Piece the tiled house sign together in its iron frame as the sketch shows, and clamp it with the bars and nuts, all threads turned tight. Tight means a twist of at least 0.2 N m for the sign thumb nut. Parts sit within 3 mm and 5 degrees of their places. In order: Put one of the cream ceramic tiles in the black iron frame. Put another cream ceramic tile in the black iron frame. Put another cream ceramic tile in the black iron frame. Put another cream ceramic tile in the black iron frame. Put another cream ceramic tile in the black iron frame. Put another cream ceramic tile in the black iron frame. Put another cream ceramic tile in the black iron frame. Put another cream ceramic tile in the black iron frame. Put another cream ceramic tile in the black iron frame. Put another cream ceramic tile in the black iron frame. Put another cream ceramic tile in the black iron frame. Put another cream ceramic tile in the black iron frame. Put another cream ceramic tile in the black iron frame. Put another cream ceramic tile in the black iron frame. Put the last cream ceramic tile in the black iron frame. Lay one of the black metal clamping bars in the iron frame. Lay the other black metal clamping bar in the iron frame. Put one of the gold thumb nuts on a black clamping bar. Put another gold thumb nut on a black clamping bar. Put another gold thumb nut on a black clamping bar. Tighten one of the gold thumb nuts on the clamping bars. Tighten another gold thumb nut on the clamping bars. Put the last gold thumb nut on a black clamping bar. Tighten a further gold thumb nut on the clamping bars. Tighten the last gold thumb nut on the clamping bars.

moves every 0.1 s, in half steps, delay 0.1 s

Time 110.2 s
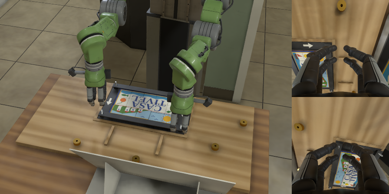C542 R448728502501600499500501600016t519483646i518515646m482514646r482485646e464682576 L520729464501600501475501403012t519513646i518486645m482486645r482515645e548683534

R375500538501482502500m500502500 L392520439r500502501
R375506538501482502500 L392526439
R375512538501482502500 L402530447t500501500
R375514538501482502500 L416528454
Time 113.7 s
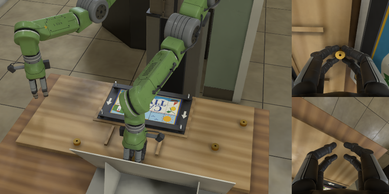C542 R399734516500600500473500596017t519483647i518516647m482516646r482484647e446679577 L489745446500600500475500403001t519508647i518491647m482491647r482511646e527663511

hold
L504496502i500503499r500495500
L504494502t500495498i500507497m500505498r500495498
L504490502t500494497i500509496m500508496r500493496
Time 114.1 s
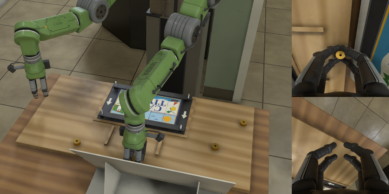C542 R399734516500600500473500596017t519483647i518516647m482516646r482484647e446679577 L489745446500600500475500403000t519506648i518493648m482494648r482508648e527662511

L503476505t500493497i500509496r500493496
L503464508t500493497i500511495m500510496r500492496
L498466526t500492496i500513494m500511495r500490495
L493474546t500491496i500514494m500512495r500489495
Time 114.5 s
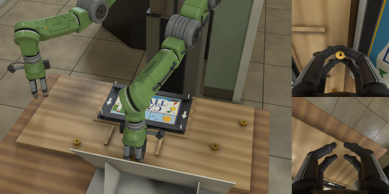C542 R399734516500600500473500596017t519483647i518516647m482516646r482484647e446679577 L489740446500600500475500403000t519505647i518494647m482495647r482507646e528667514

L487478575t500490495i500515493m500513494r500488494
L478472598t500489495i500516492m500515493r500486494
L476470616m500514493
L474470623
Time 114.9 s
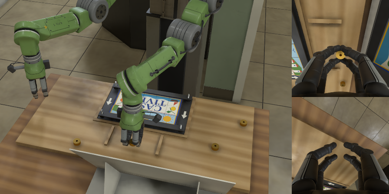C542 R399734516500600500473500596017t519483647i518516647m482516646r482484647e446679577 L485734463500600499475499403000t519505647i518494647m482498646r482505646e531679529

L473476626t499491496i500514494m500509496r500491496
L472480627t499494497i500509496m500507496r500493496
L472488624t499495497m500507497r500493497
L472494624
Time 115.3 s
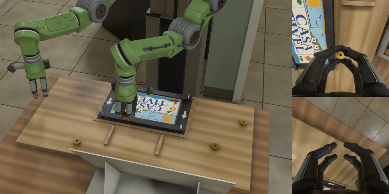C542 R398734516500600500473500596017t519483647i518516647m482516646r482484647e446679577 L479729489499600499475498403000t519503646i518496647m482498646r482505646e533686545

L472500624t500492496i500512494m500510495r500490495
L472506624i500512494r500489495
L473512626
L474516623m500511495r500489495
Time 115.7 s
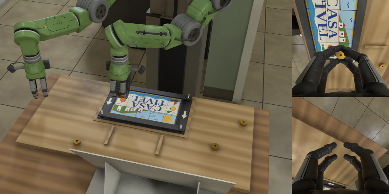C542 R398734516500600500473500596017t519483647i518516647m482516646r482484647e446679577 L473730515500600499475499403000t519503646i518497646m482498646r482505646e536690557

L476516609m500510495r500490495
L483516590i500511494r500491495
L487512562t499493497i500511495m500509496
L494508536t499492496i500512494m500510495r500489495
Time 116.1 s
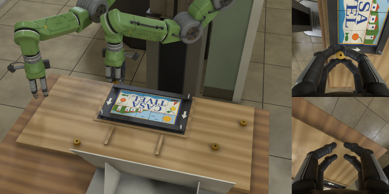C542 R398734516500600500473500596017t519483647i518516647m482516646r482484647e446679577 L468733536500600499475499403000t519503646i518496646m482498645r482505646e537692564

L499504516i500513494m500511495
L502502506t499493497i500511495m500509496r500491496
Lr500490496
Li500510495m500508496r500491496
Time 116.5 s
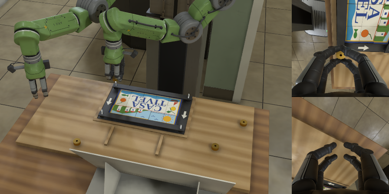C542 R398734516500600500473500596017t519483647i518516647m482516646r482484647e446679577 L467734539500600500475500403000t519504647i518497646m482499646r482505646e537693565

Lt500495497i500507496m500505497r500494497
Lt500496498i500506498m500504498r500496498
Lt500494497i500508496m500507497r500493497
Lt499492496i500512494m500511495r500489495
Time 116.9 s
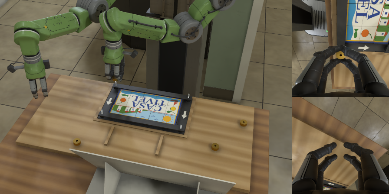C542 R398734516500600500473500596017t519483647i518516647m482516646r482484647e446679577 L467734539500600500475500403000t519503646i518497646m482498646r482505646e537693565

L503500500t499494497i500509495m500508496r500492496
L502500499
Lt500492496i500511495m500509495r500490495
L503498500t500491496i500513494m500511494r500488495
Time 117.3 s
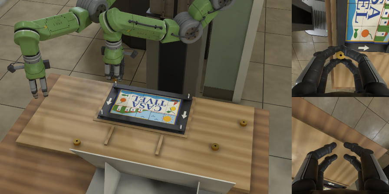C542 R398734516500600500473500596017t519483647i518516647m482516646r482484647e446679577 L467734539500600500475500403000t519504646i518497646m482498646r482505646e537693565

Lm500512494r500487494
Lt499492496i500512494m500511495r500489495
L503500500
L503502500
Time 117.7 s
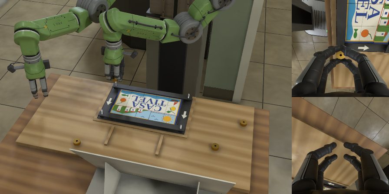C542 R398734516500600500473500596017t519483647i518516647m482516646r482484647e446679577 L467734539500600500475500403000t519503646i518497646m482498646r482505646e537693565

L500506500t499490495i500515493m500513493r500486493
L500508500i500516492m500514492
L503512500
L503514500i500515492m500513493
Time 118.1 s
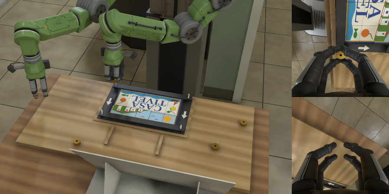C542 R398734516500600500473500596017t519483647i518516647m482516646r482484647e446679577 L467736539500600500475500403000t519503646i518497646m482499646r482505646e537693565

L503514500i500515492
L503514500t500489495i500516492m500513493r500485493
L503512500500526500500
L503504500500572500500t500490495i500515492m500513493r500487493
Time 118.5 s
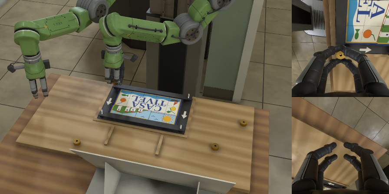C542 R399734516500600500473500596017t519483647i518516647m482516646r482484647e446679577 L467739539500600500473500404000t519503646i518497646m482498646r482505646e538694565

L503500500500606500500t499485492i500523487m500519489r500481489
L503500500500618500500
L502498499501594502500r500480489
L503498500501546502500
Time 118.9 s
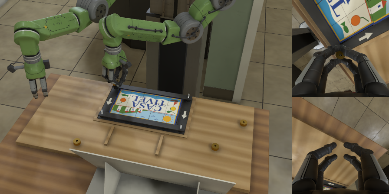C542 R398734516500600500473500596017t519483647i518516647m482516646r482484647e446679577 L467740539501600500415501447000t519503646i518495647m482499645r482506646e538692565

L503500500498512501500
Lt500493496i500514493m500509495r500488494
hold
Lt500494496i500512493m500507496r500490495
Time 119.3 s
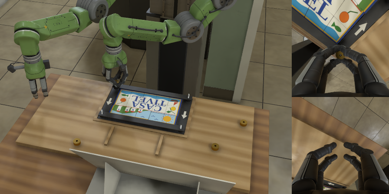C542 R398734516500600500473500596017t519483647i518516647m482516646r482484647e446679577 L467740539500600500410500457000t519502646i518495647m482499645r482506646e538692565

Lt500502499i500503497m500499499r500498498
Lt500510500i500493499m500488501r500507500
L503498500500498500500t500513501i500489500m500485502r500511501
L503498500m500484502r500512501
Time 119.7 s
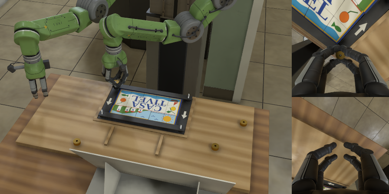C542 R398734516500600500473500596017t519483647i518516647m482516646r482484647e446679577 L467740539500600500410500456000t519508646i518492646m482495645r482508645e538692565

Lm500489502r500507501
L501488502m500496500
L501470502501502502500m500500501
R510496493 L513464498500494500500m500502500
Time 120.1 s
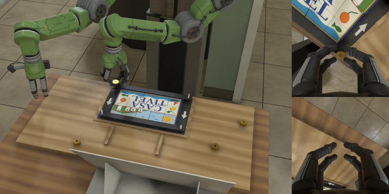C542 R399734516500600500473500596017t519483647i518516647m482516646r482484647e446679577 L467738538500600500410500456017t519516646i518484647m482482647r482517647e538692565

R521490478 L535472488500478500500
R538482456 L562482476500462500500
R553476436 L588484465500454500500
R564476421 L607484457500450500500
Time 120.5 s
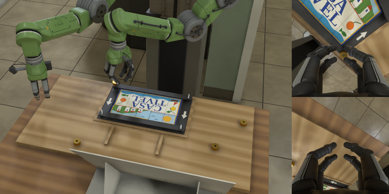C542 R404731510500600500473500596017t519483647i518516647m482516646r482484647e447677572 L476733535500600500420500440017t519516646i518483647m482484647r482517647e546692566

R572480411e505490469 L618484452502448499500e567488519
R574490407e508498470 L621486450500446497500e563480524
R574500407e510502466 L624488450500446497500e557478529
R572514408 L624492450500448497500e546484531
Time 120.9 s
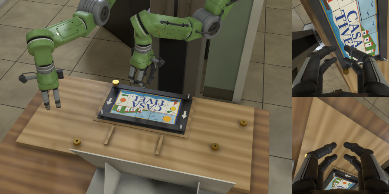C542 R418729491500600500473500596017t519483647i518516647m482516646r482484647e450675559 L500729524499600500448500414017t519516646i518483647m482484647r482517647e560689571

R571524406e518452424 L624496450500448497500e533490530
R569530413e518444429 L624500450498448497500e521496527
R561532426 L624508450498448497500
R544528445 L624518450500448497500
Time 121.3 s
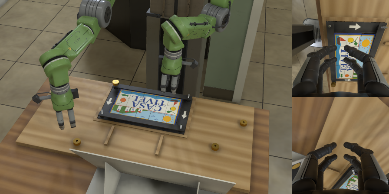C542 R433734472500600501473499596017t519483647i518516647m482516646r482483647e454665544 L526729514499600500484500401017t519516646i518483647m482484647r482517647e566688578

R526516464 L624526450500448497500
R513508484 L624524450499448496500
L624514450498448497500
L625506449498448497500
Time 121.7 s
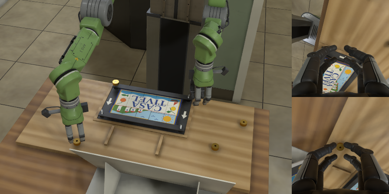C542 R438738465500600501473499596017t519483647i518516647m482516646r482483647e455661539 L552733503499600501522501402017t519516646i518483647m482484647r482517647e564690576

R501500504 L624510450499448498500
L615516451500448497500
L601518459499448496500
R500498503 L576514469499456496500
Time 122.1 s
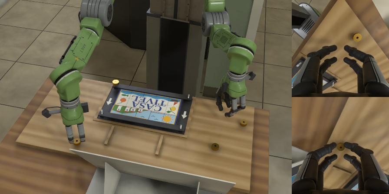C542 R438738465500600500473500596017t519483647i518516647m482516646r482483647e455661539 L577736492499600501556501418017t519516646i518483647m482484647r482517647e566692565

L548510481499470498500
L526504492499484498500
L509500499
L501498502499498498500
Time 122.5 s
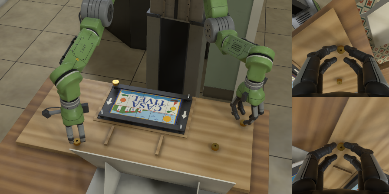C542 R438738465500600500473500596017t519483647i518516647m482516646r482483647e455661539 L586738488499600501571501430017t519516646i518483647m482484647r482517647e567692561

hold
hold
hold
hold
R499498506 L497498502
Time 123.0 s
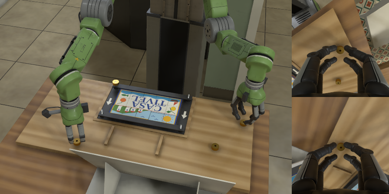C542 R438738465500600500473500596017t519483647i518516647m482516646r482483647e455661539 L586738488500600500572500430017t519516646i518483647m482484647r482517647e567692561

R497498507
hold
hold
R500498503
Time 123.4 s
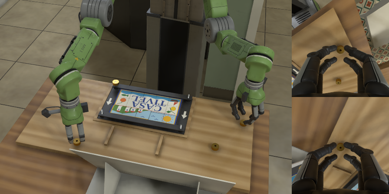C542 R438738465500600500473500596017t519483647i518516647m482516646r482483647e455662540 L586738488500600500572500430017t519516646i518483647m482484647r482517647e567692561

R500500503 L500502503
R501516504 L500516503
R500530507 L500530503
R499530506 L500530503
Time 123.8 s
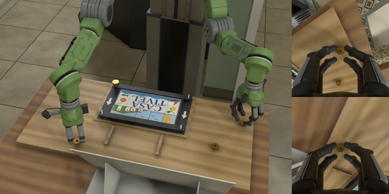C542 R438742465500600500473500596017t519483647i518516647m482516646r482483647e455662539 L586742488500600500571501430017t519516646i518483647m482484647r482517647e567694562

R500522503 L500522503
R500510503 L501510502
R501502504
L500498503
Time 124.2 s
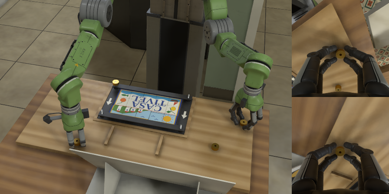C542 R438745465500600500473500596017t519483647i518516647m482516646r482483647e455661538 L586745488500600500572500430017t519516646i518483647m482484647r482517647e567695562

hold
hold
hold
Rt500506500i500494500m500495500r500506500 Lt500495500i500505500m500505500r500495500
hold
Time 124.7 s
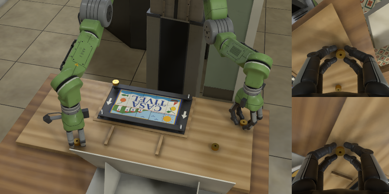C542 R438745465500600500473500596015t519484647i518516647m482516646r482484647e455661538 L586745488500600500572500430016t519515646i518484647m482484647r482516647e567695562

Rt500506500 Li500505500m500505500r500495500
Rt500506500i500494500m500495500r500506500 Lt500495500i500505500m500505500r500495500
Rt500506500i500494500m500495500r500506500 Lt500495500i500505500m500505500r500495500
Rt500506500i500494500m500495500r500506500 Li500505500m500505500r500495500
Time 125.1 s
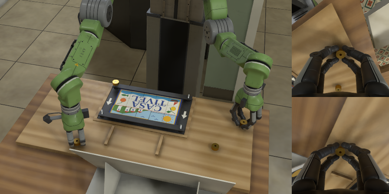C542 R438745465500600500473500596000t519493647i518508647m482510647r482491647e455661538 L586745488500600500572500430003t519509647i518490647m482490647r482510647e567695562

Rm500495500 Lt500495500i500506500m500506500r500495500
Rt500503498i500495498m500497499r500504498 Lt500498500i500503499m500503499r500497499
Rt500506497i500491496m500493497r500508496 Lt500494497i500508496m500508496r500492496
Rr500507497 Lt500493496i500511494m500511494r500489494
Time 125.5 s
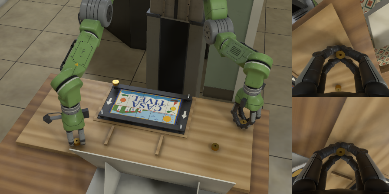C542 R438745465500600500473500596000t519494647i518507647m482507647r482494647e455661538 L586745488500600500572500430000t519506647i518493647m482494647r482507647e567695562

Ri500490496m500493497r500509497 Lt500495497i500508496m500508496r500492496
Rt500507497i500489495m500491496r500510496 Lt500494497i500510496m500509496r500491496
R501494504t500508497i500487495m500490496r500511495 L500496503t499493497i500511495m500510495r500490495
R501492504t500509496i500487494m500489495r500512494 L500492503
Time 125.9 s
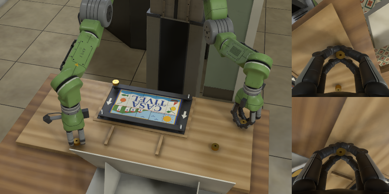C542 R438745465500600500473500596000t519495647i518506647m482507646r482495647e455661538 L586745488500600500572500430000t519506646i518494646m482495646r482506646e567695562

R501482504i500486494 L500482503m500511495r500489495
R499470506t500504498i500493497m500495498r500505498 L501470502i500512495
R505464514500482500500t500505497i500492496m500494497r500506497 L493466507500482500500t500492497
R513468530500454500500m500493497r500507497 L477470519500452500500r500488495
